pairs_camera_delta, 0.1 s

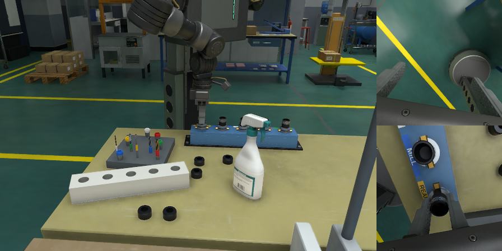R 51 -24 1086, 0 92 39, -9 39 -92, 27. L 689 -520 1371, 0 92 39, -79 24 -56, 110. Base. Camera 503, 0 -92 -39

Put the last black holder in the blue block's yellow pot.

R: position x=+0 y=+4 z=+2 rotation rx=-0.1 ry=+0.0 rz=-0.1 grip=-10 | L: position x=+0 y=+0 z=+1 rotation rx=+0.0 ry=+0.0 rz=+0.0 | base forward=+0 left=+0 turn_left=+0.0
